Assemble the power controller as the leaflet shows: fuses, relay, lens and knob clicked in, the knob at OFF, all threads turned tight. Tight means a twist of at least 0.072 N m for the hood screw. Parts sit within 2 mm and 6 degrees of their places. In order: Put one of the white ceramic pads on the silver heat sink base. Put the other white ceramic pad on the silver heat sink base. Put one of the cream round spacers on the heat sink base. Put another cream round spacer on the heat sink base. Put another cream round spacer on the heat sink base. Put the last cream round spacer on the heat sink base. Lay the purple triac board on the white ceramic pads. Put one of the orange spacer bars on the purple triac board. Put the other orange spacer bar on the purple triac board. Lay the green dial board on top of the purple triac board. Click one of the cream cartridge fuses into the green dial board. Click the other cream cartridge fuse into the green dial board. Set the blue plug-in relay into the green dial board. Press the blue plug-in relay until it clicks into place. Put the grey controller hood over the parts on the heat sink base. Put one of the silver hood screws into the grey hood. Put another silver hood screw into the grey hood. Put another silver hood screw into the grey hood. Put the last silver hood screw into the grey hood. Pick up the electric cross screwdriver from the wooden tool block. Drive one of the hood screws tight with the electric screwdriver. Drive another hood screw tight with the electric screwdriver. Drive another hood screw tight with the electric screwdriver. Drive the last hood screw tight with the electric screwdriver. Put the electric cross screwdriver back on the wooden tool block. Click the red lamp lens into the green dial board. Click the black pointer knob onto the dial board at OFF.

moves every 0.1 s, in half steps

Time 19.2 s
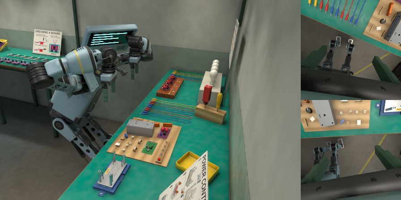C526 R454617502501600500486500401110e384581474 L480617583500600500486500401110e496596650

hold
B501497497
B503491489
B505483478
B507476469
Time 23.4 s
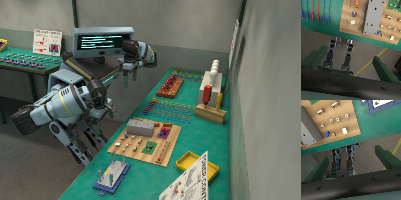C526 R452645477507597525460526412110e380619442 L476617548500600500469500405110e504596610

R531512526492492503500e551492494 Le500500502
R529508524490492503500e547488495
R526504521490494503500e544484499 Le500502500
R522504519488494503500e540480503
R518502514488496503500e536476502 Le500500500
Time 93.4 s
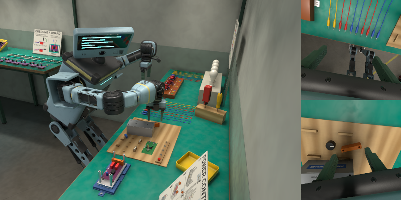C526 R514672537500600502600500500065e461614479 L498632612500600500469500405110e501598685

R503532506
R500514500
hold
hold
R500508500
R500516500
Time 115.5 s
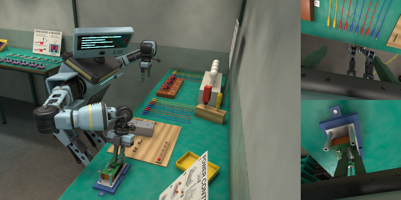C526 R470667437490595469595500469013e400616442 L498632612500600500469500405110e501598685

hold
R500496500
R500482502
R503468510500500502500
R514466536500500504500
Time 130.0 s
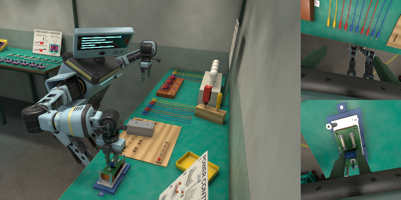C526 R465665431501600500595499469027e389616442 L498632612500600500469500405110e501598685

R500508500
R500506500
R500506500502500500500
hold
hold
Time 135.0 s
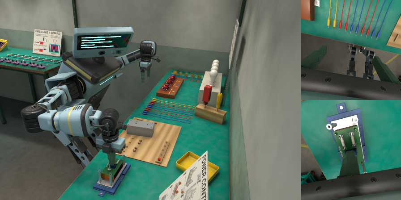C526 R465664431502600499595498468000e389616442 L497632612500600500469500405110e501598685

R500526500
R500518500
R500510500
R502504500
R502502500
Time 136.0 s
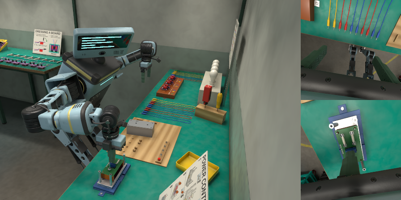C526 R466660431501600500595499468000e390615442 L498632612500600500469500405110e501598685

R504476517500510500500
R510488535500520500500
R518496552500530500510
R521500563500534500500e520488502
R522500571502536500524e524488501
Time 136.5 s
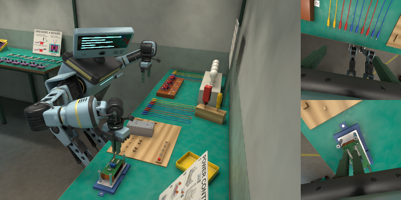C526 R470657444501600500584499446017e393613442 L498632612500600500469500405110e501598685

R523500577502536500500e528492501
R523504579500538500516e532488504
R525504579500538500500
R527504580500536500516
R527506582500536500500
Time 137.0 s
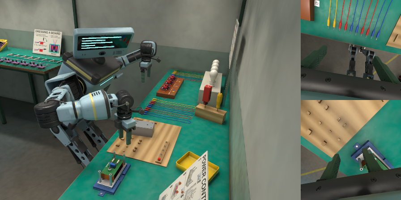C526 R477658467501600500560500420054e402610443 L498632612500600500469500405110e501598685

R524506583502538500513
R524506583502538500500
R526506584500536500509e558484517
R527506582500536500500e562482521
R527506582500536500500e562486523
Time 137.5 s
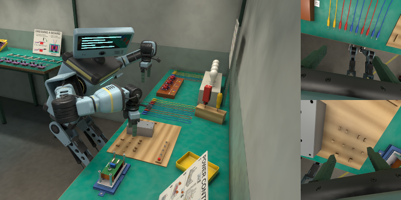C526 R484660490500600501529501404076e418607447 L498632612500600500469500405110e501598685

R527508582502536498500e559488525
R525508581502538498500e563488532
R525510579500538500500e562490534
R523510577500536500503e558488535
R522510569502534498500
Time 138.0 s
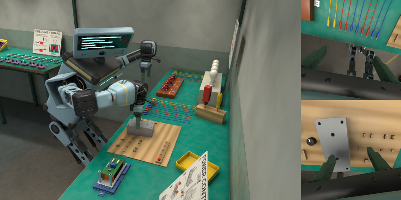C526 R491662512500600502494502400079e435603456 L498632612500600500469500405110e501598685

R519510559500532498500
R513514540500520500500
R508516521500510500500
R503512508
hold
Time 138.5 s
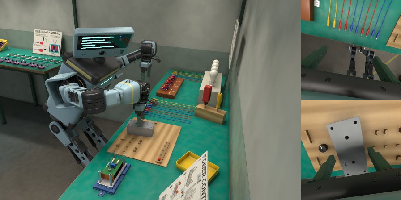C526 R493666520500600502480502402079e443604461 L498632612500600500469500405110e501598685

hold
R500514500
R500530500
R500534498
R500530498
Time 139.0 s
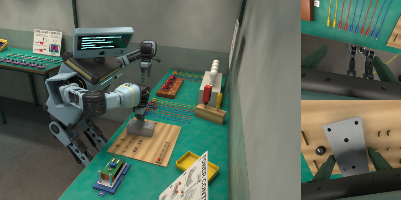C526 R493671520500600502480502402079e444606461 L498632612500600500469500405110e501598685

R500518500
R500506500
hold
R500500500502500500481
hold
R500500500500500500500
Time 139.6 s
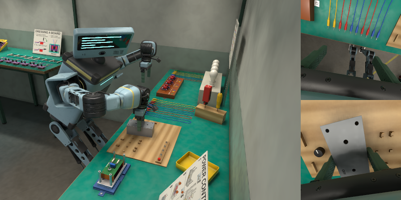C526 R493673520500600503480503402069e444608461 L498632612500600500469500405110e501598685

hold
hold
hold
R500488500
R498474496500498500500
R494470485500490500500
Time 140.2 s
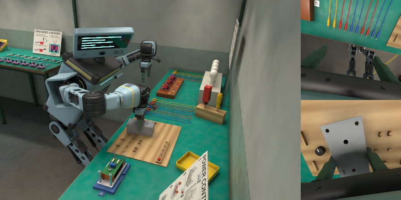C526 R493670520500600502481502402069e443607461 L498632612500600500469500405110e501598685

R489470471500480500500e476486485
R486466452500472500500e461486475
R481462439500468500500e451492470
R478460431500466500500e443496467
R476460427500464502500e441494469
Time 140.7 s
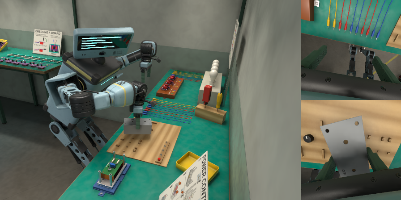C526 R489661506500600502508502400069e431604453 L498632612500600500469500405110e501598685

R477460425498464500500e441492473
R475462423498464500500
R473462420500464502500
R475464421500464502500
R475466421500464500500
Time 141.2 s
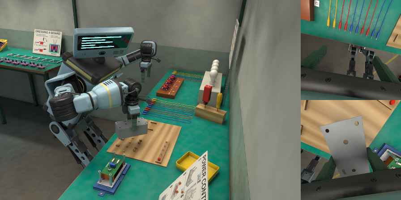C526 R482650484500600502541502409069e415605446 L498632612500600500469500405110e501598685

R475468421498464500500
R475470419498464500500e455500491
R473472418500464500500
R473474420500464500500
R475478421498464500500
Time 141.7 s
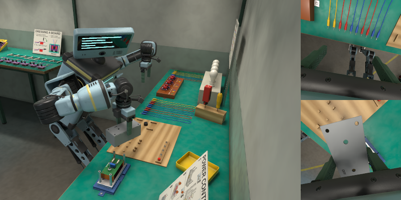C526 R475642461501600502570501429069e402606443 L498632612500600500469500405110e501598685

R477484421498464500500
R477490423500464502500
R477498425500464500500
R478510427500464500500e476508497
R481532437498468500500e478510497
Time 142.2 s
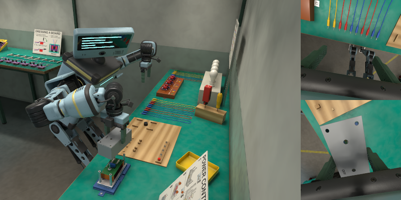C526 R468641440501600501590500457069e395609442 L498632612500600500469500405110e501598685

R486550450498474500500e478516497
R491554471500484500500e482518498
R497544488
R500524498
R500508502
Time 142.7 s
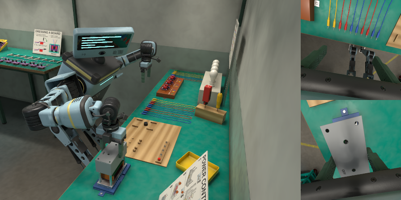C526 R466653432500600500595500469069e391613442 L498632612500600500469500405110e501598685

hold
hold
R500500500
R500502498
R500506498
R500512500
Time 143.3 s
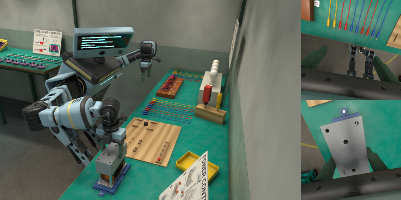C526 R466653432501600500595500468069e391613442 L498632612500600500469500405110e501598685

R500524500
R500536500
R500540500
R502538500
R502528500
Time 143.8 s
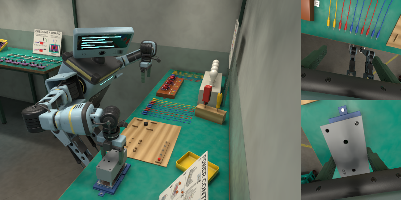C526 R466663432500600500595500468069e390615442 L498632612500600500469500405110e501598685

R500518500
R500516500
R500516500
R500510500
hold
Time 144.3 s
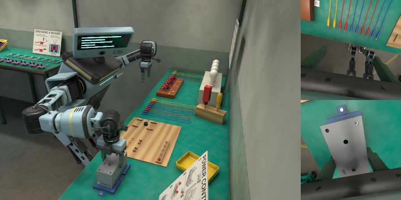C526 R466666432501600501595499468069e390616442 L497632612500600500469500405110e501598685

hold
R500496500
R498482500
R498468500
R498462502
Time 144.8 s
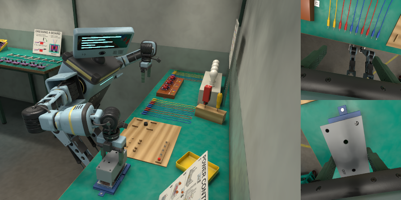C526 R466662432501600500595500468069e390616442 L498632612500600500469500405110e501598685

R500462502
R500462500
R500466500
R500470500
R500482500e504488502
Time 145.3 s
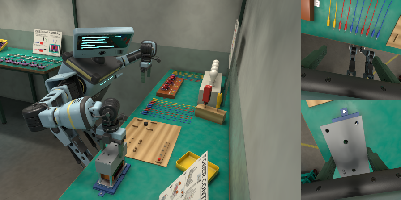C526 R466653432501600500595500469069e391614442 L498632612500600500469500405110e501598685

hold
R500498500
hold
hold
R500502500
R500504500
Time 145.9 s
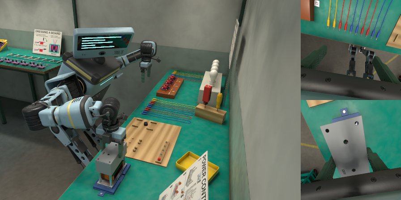C526 R466653432501600500595500468069e391613442 L498632612500600500469500405110e501598685

R500508500
R500514500
R500524500
R502534500
R502540500
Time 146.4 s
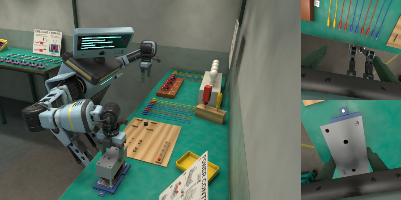C526 R466659432501600500595500468069e390614442 L498632612500600500469500405110e501598685

R500538500
R500528500
R500518500
R500516500
R500518500
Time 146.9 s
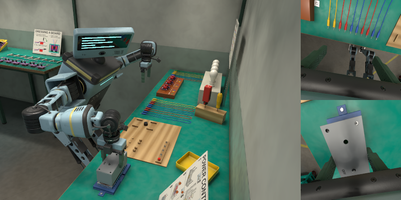C526 R466666432501600500595500469069e390616442 L498632612500600500469500405110e501598685

R500512500
hold
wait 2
R498500500
R498502502
R500504502
